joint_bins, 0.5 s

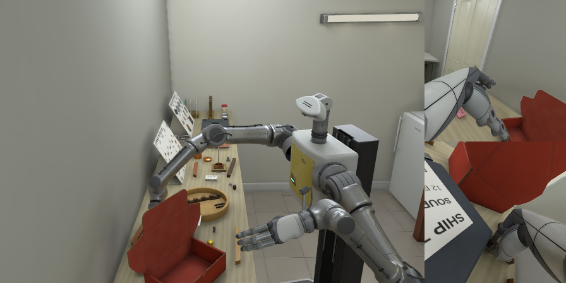R joints 104 16 -133 48 -152 -36 -106, 773 63 21, 26 18 -95, 3 98 19, 1, tips 17 38 134, 17 63 135, 7 47 76, -11 43 68. L joints -11 62 51 130 -112 63 -107, 479 434 308, 70 -51 -50, -69 -67 -28, 104, tips 9 10 133, 25 -112 135, 6 -113 135, -11 -113 131. Torso joints 676. Base. Camera 753 1268 948, -18 -91 -37, -98 20 -2

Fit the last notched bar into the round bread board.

135 131 127 133 128 127 132 1 127 123 130 127 133 130 128 128 124 128 129 125 128 128 128 128 128 128 128 255 128 128 128 128 128 128 128 128 128 128 128 128 128 128 128 128
